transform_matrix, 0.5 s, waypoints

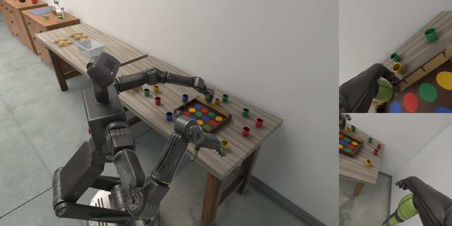R 349 -431 292, 0 0 -100, 100 0 0, 96, tips 15 -12 123, 21 106 124, 4 106 125, -13 107 122, -28 104 102. L 717 153 71, 6 6 -100, -93 -36 -8, 0, tips 15 -39 124, 24 -52 126, 7 -52 126, -10 -43 56, -22 -42 51. Base. Camera -30 -977 1012, 29 73 -62, 93 -38 0
right matrix: 0.000 1.000 -0.001 0.349 1.000 0.000 0.002 -0.431 0.002 -0.001 -1.000 0.292; gripper: 0.096; thumb: 0.015 -0.012 0.123; index: 0.021 0.106 0.124; middle: 0.004 0.106 0.125; ring: -0.013 0.107 0.122; little: -0.028 0.104 0.102
left matrix: 0.360 -0.931 0.059 0.717 -0.932 -0.356 0.061 0.153 -0.036 -0.077 -0.996 0.071; gripper: 0.000; thumb: 0.015 -0.039 0.124; index: 0.024 -0.052 0.126; middle: 0.007 -0.052 0.126; ring: -0.010 -0.043 0.056; little: -0.022 -0.042 0.051
base: 0.000 0.000 0.000

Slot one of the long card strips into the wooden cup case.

right matrix: 0.000 1.000 -0.002 0.349 1.000 0.000 0.002 -0.431 0.002 -0.002 -1.000 0.292
left matrix: 0.360 -0.930 0.069 0.716 -0.933 -0.359 0.031 0.155 -0.004 -0.075 -0.997 0.054; thumb: 0.018 -0.055 0.118; index: 0.022 -0.044 0.123; middle: 0.005 -0.043 0.121; ring: -0.011 -0.043 0.055
